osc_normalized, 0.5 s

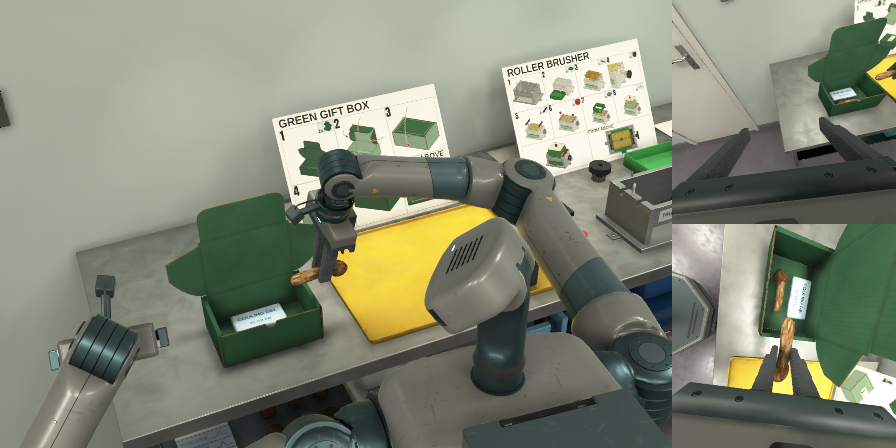R 612 105 989, 26 11 -96, 95 13 27, 23. L 376 495 1101, 76 5 -64, 4 -100 -3, 128. Base. Camera -633 371 1947, 81 -20 -56, -26 -96 -5

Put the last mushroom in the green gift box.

[0.034, 0.542, -0.040, -0.004, -0.114, -0.024, 0.67, 0.000, 0.002, -0.001, 0.000, 0.000, 0.000, -1.00, 0.000, 0.000, 0.000]
